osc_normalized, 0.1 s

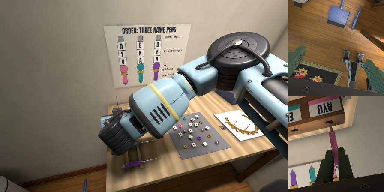R 585 -35 114, 86 -7 -51, 9 100 0, 10. L 489 381 245, 0 0 -100, 0 -100 0, 110. Base. Head -18 36. Camera 222 -27 465, 77 -25 -59, -31 -95 0

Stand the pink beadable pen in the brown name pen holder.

[-0.005, -0.002, -0.026, 0.000, 0.000, 0.000, 1.00, 0.000, 0.000, 0.000, 0.000, 0.000, 0.000, -1.00, 0.000, 0.000, 0.000, 0.000, 0.000]
